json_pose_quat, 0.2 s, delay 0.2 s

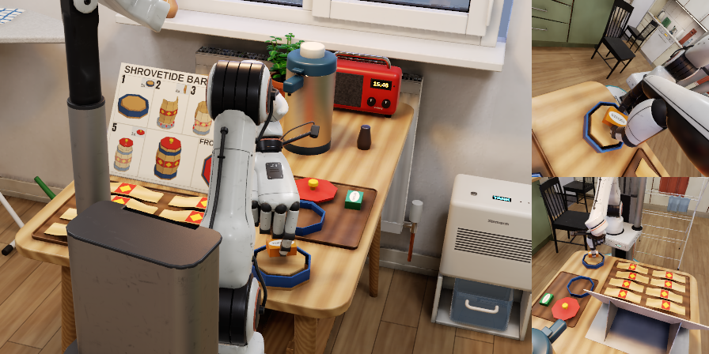R 456 64 833, 0 0 -100, -82 -58 0, 19, tips 21 40 176, 22 96 178, 9 64 89, -15 61 80, -31 60 72. Base. Camera -910 -501 1772, 81 36 -47, 42 -91 4
{"arm": {"position": [0.456, 0.064, 0.833], "rotation": [0.001, 0.888, -0.459, -0.001], "gripper": 0.019, "thumb": [0.021, 0.040, 0.176], "index": [0.022, 0.096, 0.178], "middle": [0.009, 0.064, 0.089], "ring": [-0.015, 0.061, 0.080], "little": [-0.031, 0.060, 0.072]}, "base": [0.000, 0.000, 0.000]}

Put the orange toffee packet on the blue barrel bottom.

{"arm": {"position": [0.455, 0.065, 0.828], "rotation": [0.001, 0.888, -0.459, -0.006], "gripper": 0.004, "thumb": [0.022, 0.050, 0.174], "index": [0.023, 0.086, 0.175], "ring": [-0.015, 0.062, 0.079], "little": [-0.030, 0.059, 0.073]}}
